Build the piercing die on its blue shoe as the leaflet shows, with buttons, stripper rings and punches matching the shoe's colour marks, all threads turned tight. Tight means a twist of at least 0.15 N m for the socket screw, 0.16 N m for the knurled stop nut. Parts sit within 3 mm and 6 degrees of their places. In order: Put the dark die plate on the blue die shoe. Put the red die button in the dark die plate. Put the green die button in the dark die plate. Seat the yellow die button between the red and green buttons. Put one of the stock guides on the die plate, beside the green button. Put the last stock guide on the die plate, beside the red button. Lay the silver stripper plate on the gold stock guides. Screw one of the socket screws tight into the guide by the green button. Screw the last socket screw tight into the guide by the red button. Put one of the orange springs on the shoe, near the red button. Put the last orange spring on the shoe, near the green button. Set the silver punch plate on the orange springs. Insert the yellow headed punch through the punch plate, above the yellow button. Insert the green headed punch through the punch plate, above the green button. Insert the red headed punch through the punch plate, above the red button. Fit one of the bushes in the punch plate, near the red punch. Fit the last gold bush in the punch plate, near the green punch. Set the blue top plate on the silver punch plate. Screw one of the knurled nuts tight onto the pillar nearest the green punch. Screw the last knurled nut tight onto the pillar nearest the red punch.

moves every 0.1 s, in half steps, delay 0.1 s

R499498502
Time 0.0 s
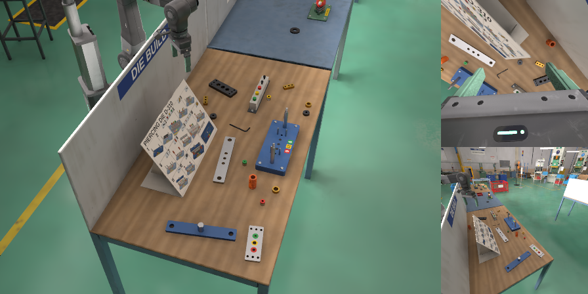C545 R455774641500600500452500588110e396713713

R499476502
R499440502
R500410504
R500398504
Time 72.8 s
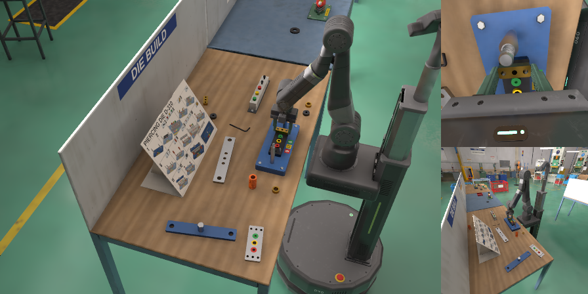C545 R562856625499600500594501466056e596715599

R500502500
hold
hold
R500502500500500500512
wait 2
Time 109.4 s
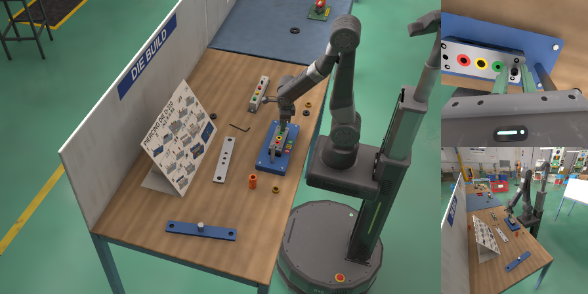C545 R562851625499600500505500600022e602714597

R501500498502464501500
R501498498503434499500
R501498498501406498500
R500500500500394500500
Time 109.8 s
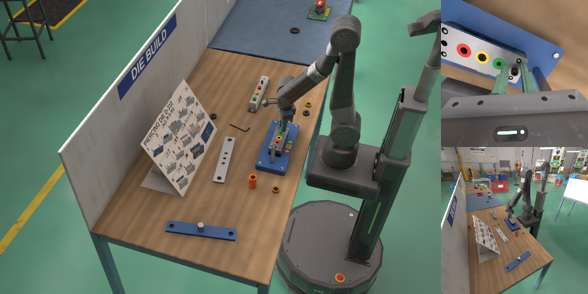C545 R562851625499600501468499595022e602714597

R500500500500394500500
R500500500500392500500
R500500500500392500500
R500500500501392498500
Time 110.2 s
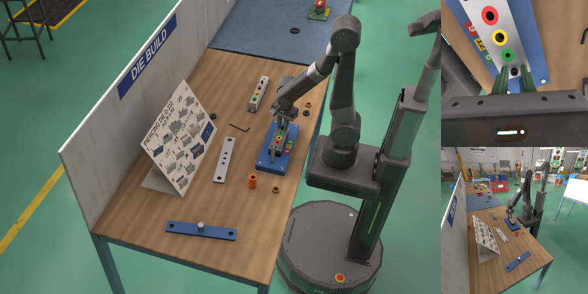C545 R562851625499600500409499541022e602714597

R500500500501392498500
R500500500500392500500
R500500500500392500500
R501498498500392500500
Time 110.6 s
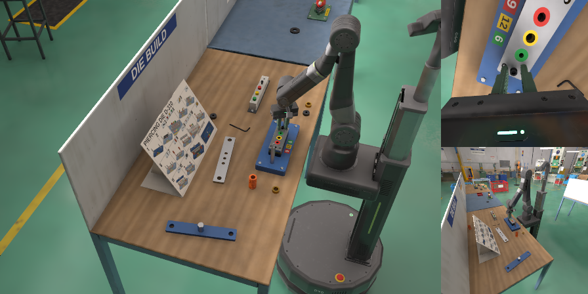C545 R562851625499600500408500462022e602714597

R501498498500392500500
R500500500502394501500
R500500500502394501500
R500500500501392498500
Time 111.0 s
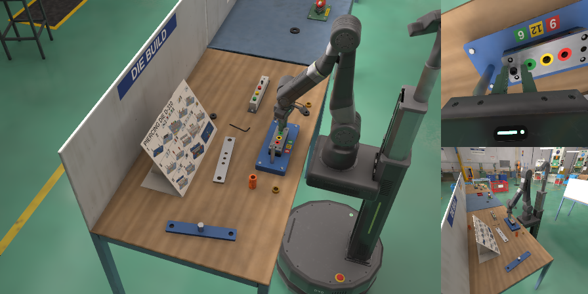C545 R562851625499600500464500407022e602714597

R502500501501392498500
R500500500500392500500
R500500500500392500500
R500500500502392501500
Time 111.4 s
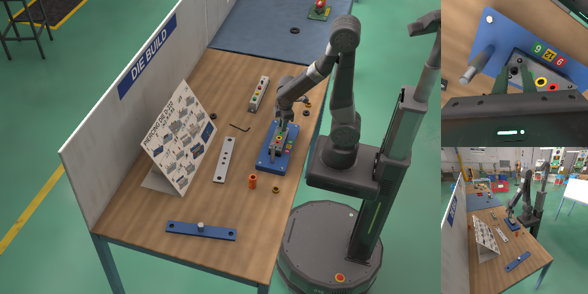C545 R562851625499600500534500406022e602714597

R501500498502392501500
R503498499501392498500
R500498500501392498500
R500500500500392500500
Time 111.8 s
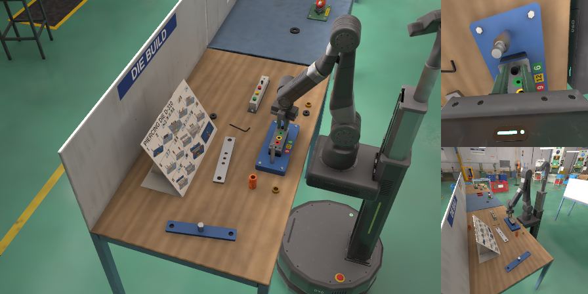C545 R562851625500600500595500470022e602714597

R500500500500392500500
R500500500502392501500
R500500500502392501500
R502500501500392500500
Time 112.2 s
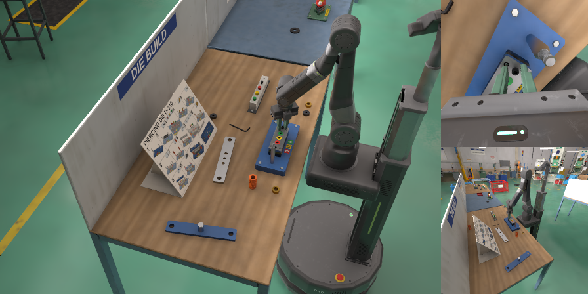C545 R562851625499600500592500540022e602714597

R500500500500400500500
R500500500500438500500
hold
hold
